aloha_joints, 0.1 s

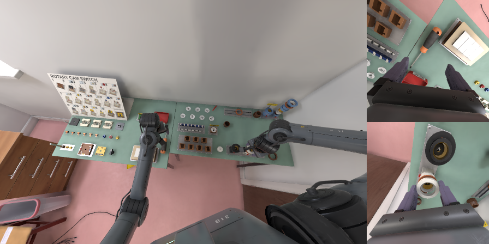R joints -6 90 -38 131 -61 -37 -145, 204 -443 96, 0 -21 -98, 100 1 0, 54. L joints 15 -4 -29 96 11 -111 19, 461 46 126, 0 0 -100, 0 100 0, 94. Torso joints 592. Base. Camera 215 -19 821, 37 -13 -92, -33 -94 0
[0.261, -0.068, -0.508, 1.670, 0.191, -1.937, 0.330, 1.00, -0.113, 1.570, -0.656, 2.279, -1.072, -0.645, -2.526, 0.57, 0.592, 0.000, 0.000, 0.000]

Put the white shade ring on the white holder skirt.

[0.261, -0.069, -0.508, 1.670, 0.191, -1.937, 0.330, 1.00, -0.116, 1.573, -0.659, 2.276, -1.061, -0.644, -2.532, 0.47, 0.592, 0.000, 0.000, 0.000]
